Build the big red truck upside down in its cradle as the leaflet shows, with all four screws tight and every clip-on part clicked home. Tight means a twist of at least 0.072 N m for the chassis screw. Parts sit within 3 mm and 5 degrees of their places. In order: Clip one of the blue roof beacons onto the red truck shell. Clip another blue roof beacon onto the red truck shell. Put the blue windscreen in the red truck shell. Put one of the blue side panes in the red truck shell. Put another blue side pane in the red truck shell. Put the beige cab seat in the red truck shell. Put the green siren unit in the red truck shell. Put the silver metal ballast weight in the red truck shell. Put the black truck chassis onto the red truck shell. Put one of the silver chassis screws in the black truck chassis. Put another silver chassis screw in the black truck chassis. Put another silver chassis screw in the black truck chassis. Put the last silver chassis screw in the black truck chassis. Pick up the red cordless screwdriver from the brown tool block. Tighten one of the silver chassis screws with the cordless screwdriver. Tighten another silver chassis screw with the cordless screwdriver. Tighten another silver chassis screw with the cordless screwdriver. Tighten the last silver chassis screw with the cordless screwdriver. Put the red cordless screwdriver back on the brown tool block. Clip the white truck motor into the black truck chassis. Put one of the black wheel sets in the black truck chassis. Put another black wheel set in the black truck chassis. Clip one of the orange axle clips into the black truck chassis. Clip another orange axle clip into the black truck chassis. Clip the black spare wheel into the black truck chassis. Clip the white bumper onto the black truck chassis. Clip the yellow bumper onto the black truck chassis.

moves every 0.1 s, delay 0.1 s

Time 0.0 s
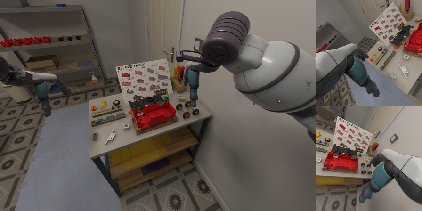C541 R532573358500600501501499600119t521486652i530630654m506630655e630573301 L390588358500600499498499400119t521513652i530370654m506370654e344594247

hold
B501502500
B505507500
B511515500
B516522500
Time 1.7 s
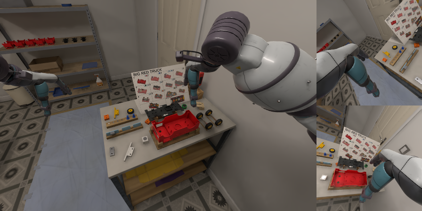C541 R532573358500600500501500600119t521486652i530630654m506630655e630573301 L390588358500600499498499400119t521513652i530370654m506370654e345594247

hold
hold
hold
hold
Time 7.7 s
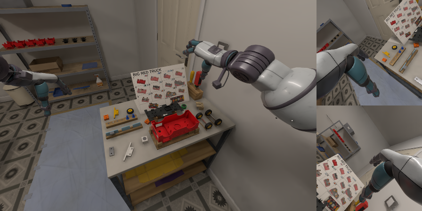C541 R544557392490574567450438561119t521486652i530630654m506630654e649576277 L390587358500600499498499400119t521513652i530370654m506370654e344594247

R522493490480509508500e506478502
R520500488480509506500
R518512487480508503500
R516521487481506500500
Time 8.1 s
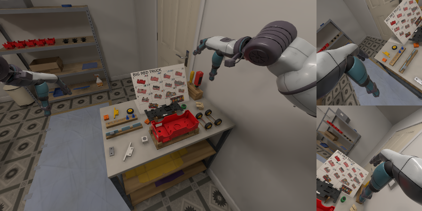C541 R553558387490589545464455582119t521486652i530630654m506630654e651569277 L390588358500600499498499400119t521513652i530370654m506370654e344594247

R514526486483505498500e500499500
R512526486484504498500e499502501
R510524485485504498500e499502501
R510520486486503497500e499501501
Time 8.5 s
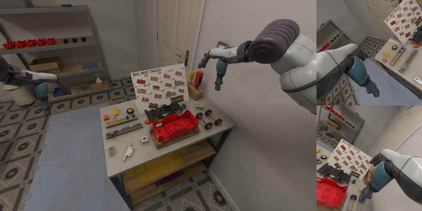C541 R558569380495597523469476592119t521486652i530630654m506630654e652569277 L390587358500600499498499400119t521513652i530370654m506370654e344594247

R509517486487502497500e499501501
R507515487489502498500
R506514489491502498500
R505510491492501498500
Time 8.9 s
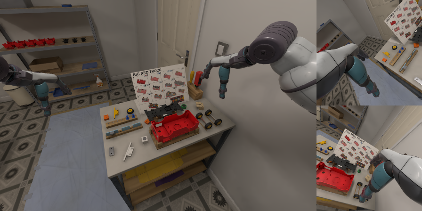C541 R562576374498600508471492595119t521486652i530630654m506630654e652569276 L390588358500600499498499400119t521513652i530370654m506370654e344594247

R504507492493501499500
R503505494495501499500
R502504496
R501501498499500500500
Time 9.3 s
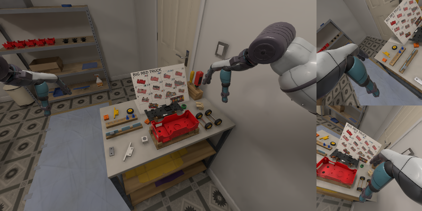C541 R563579371500600501472499596119t521486652i530630654m506630654e652569276 L390588358500600499498499400119t521513652i530370654m506370654e344594247

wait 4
Li501500500
Li502500500m501500500
Li503500500m503500500
hold
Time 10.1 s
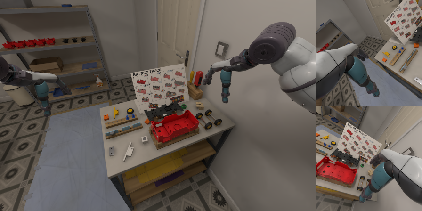C541 R563579371500600500472500596119t521486652i530630654m506630654e652569276 L390588358500600499498499400119t521514652i531371654m506370654e344594247

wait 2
Li501500500
hold
L504503503t500497501i500506501m500503500
L511509508500501500500t500494501i500509501m500507500
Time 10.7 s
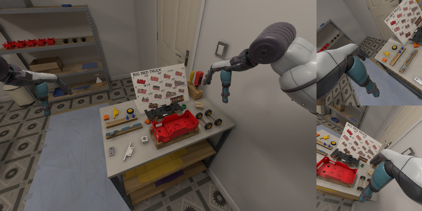C541 R563579371500600500472500596119t521486652i530630654m506630654e652569276 L391588359500600499498499400119t521513652i534372654m509370654e344594248

L520517514501502500500t500491501i500511500m500510500
R500501501 L527523520502503500500t500490501i500510500m500511500
L532527523502504500500t500490500i500510500m500511500
L533528524502504500500t500489500i500511500m500511500
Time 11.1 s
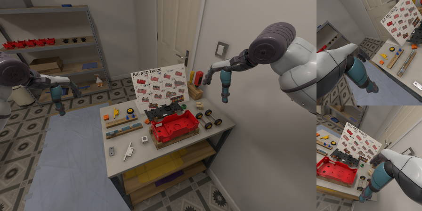C541 R563579371500600500472500596119t521486652i530630654m506630654e652569277 L401597366500600500494500400096t522501654i533386655m509383654e350600254

L534527523502504500500t500489500i500511500m500511500
L533528523502504500500t500490500i500511500m500511500
L532529523502503500500t500489500i500511500m500511500
L532529523502503500500t500490500i500511500m500511500
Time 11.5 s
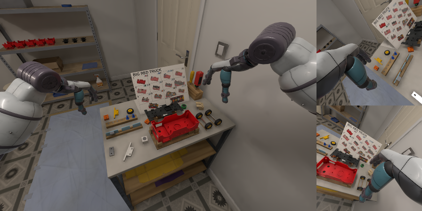C541 R563579371500600500472500596119t521486652i530630654m506630654e652569277 L415609376500600502488502401069t522489653i533400655m509397654e359607262

L532529523502503499500t500490500i500511500m500511500
L532530522502504499500t500491500i500511500m500511500
L532530522503504500500t500491500i500511500m500511500
L531531522503503500500t500490500i500505500m501511500
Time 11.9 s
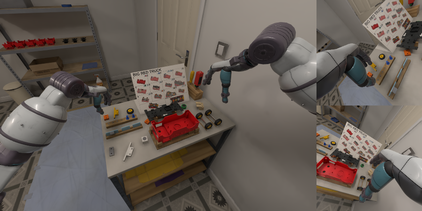C541 R563579371500600500472500596119t521486652i530630654m506630654e652569276 L428621386500600504483504402044t522477653i533414655m509411655e369615269

L530531521502503499500t500490500i500505500m501505500
L528531520502503499500t500491500m500505500
L524528518502503500500t500494499i500506499m500504499
L520525514t500500499i500501500m500501500
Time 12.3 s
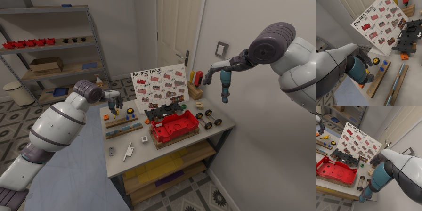C541 R563579371500600500472500596119t521486652i530630654m506630654e652569276 L440634394501600506479506402027t522466653i533419655m509419654e378620273

L515520511501502500500t500498500m500501500
L511516508t500491498i500504499m500504499
L507513506t500501500i500499500m500501500
L505511504t499500500i501500500
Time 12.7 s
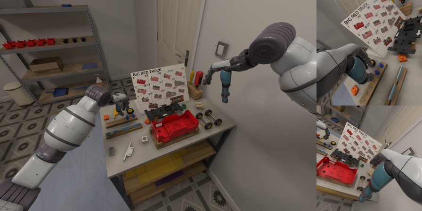C541 R563579371500600500472500596119t521486652i530630654m506630654e652569276 L445641398501600507477507403019t522461652i533422654m509421654e383623275

L503509502501500500500t500504501i500497501m500498501
L503507501
L502505501
L501504501
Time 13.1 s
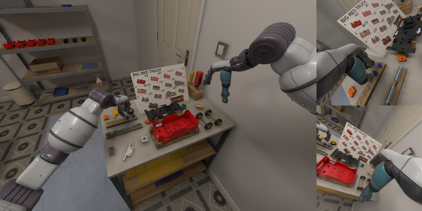C541 R563579371500600500472500596119t521486652i530630654m506630654e652569276 L447644399501600507477507403025t522465653i534419655m509420655e384624275

L501503501
L501503500
L500502500
hold
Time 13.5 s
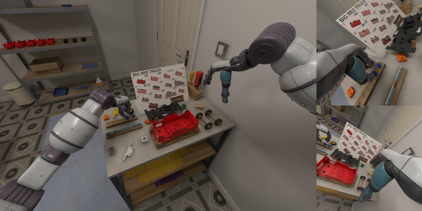C541 R563579371500600500472500596119t521486652i530630654m506630654e652569276 L447645399501600507477508403025t522465653i533419655m509420655e385625275

hold
hold
L500508500
L500516500501501500500
L501518500
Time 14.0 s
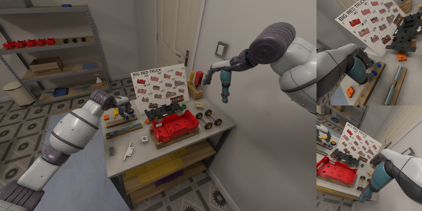C541 R563579371500600500472500596119t521486652i530630654m506630654e652569276 L447648399501600508476508403025t522465653i533419655m509420655e385626273

L500514500501500500500
L500511501
L500509500
L500505500
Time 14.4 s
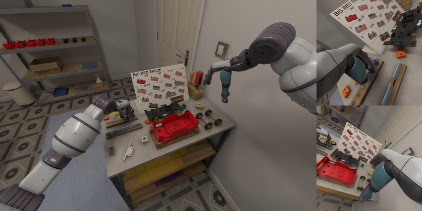C541 R563579371500600500472500596119t521486652i530630654m506630654e652569276 L447653399501600509476509403025t522465653i533419655m509420655e385627272

hold
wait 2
Lt500497500i500504500m500504500
Lt500495500i500506500m500505500
Li500506500m500506500
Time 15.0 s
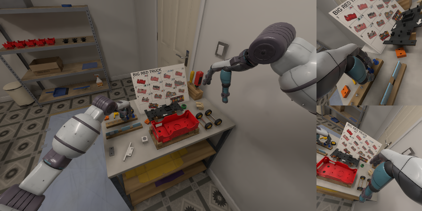C541 R563579371500600500472500596119t521486652i530630654m506630654e652569276 L447654399501600509476509403022t522464653i533421655m509421655e386627272

Lt500496500i500506500m500506500
Lt500496500i500506500m500506500
Li500506499m500506499
Lt499496500i500507499m500506499
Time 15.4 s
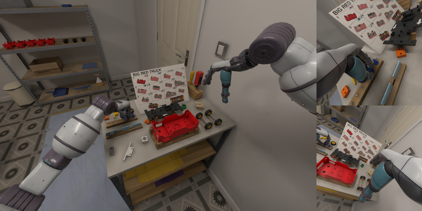C541 R563579371500600500472500596119t521486652i530630654m506630654e652569276 L447654399501600509476509403009t522459653i534428655m509429655e386627272

Lt499496500i500506500m500505500
Lt500496500m500504500
Lt500498499i500500499m500500499
Lt501495498i499501498m499501498
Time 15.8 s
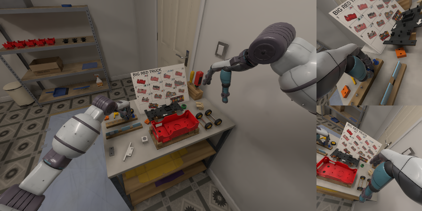C541 R563579371500600500472500596119t521486652i530630654m506630654e652569276 L447654399501600509476509403002t521456654i534434655m509433655e385627272

Lt501492497i499502498m499503498
Li499503499
Lt501493498i499504499
hold
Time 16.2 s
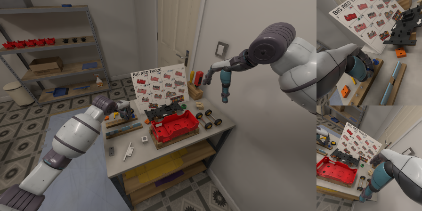C541 R563579371500600500472500596119t521486652i530630654m506630654e652569276 L447654399501600509476509403001t522454652i534432654m509434654e386627272

hold
L500491500m500503499
L501481500
L503471499500501501500
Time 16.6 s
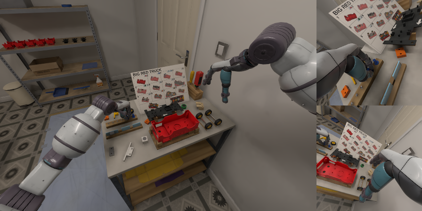C541 R563579371500600500472500596119t521486652i530630654m506630654e652569276 L447652399501600509476509403000t522454652i534433654m509434654e385626272

L507467497499503501500
L519465491497510501500
L534468485495518502500
L546472479493524503500
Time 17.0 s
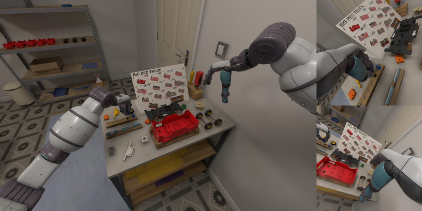C541 R563579371500600500472500596119t521486652i530630654m506630654e652569277 L452638396500600507467506406000t522454652i534433654m509434654e385622279

L554475476492528504500
L558480474492530505500
L559484474493531506500
L561490473493531507500
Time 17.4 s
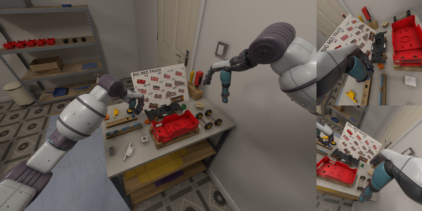C541 R563579371500600500472500596119t521486652i530630654m506630654e652569277 L474629386494600498433494426000t522454652i534433654m509434654e392615292

L560495473494530507500
L554502475495527506500
L545509478496523505500
L532515485497517504500
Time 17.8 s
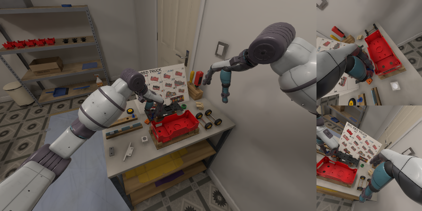C541 R563579371500600500472500596119t521486652i530630654m506630654e652569276 L497627375482598496410482460000t522454652i534433654m509434654e405612303

L519517491498510502500
L509517496499504501500
L503515498
L500510499500501500500
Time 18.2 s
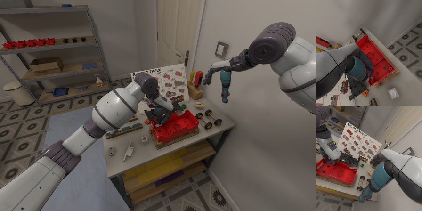C541 R563579371500600500472500596119t521486652i530630654m506630654e652569276 L504634372478598497407478472000t522454652i534433654m509434654e409614303

L500507500
L500505500500500499500
L500504500
hold
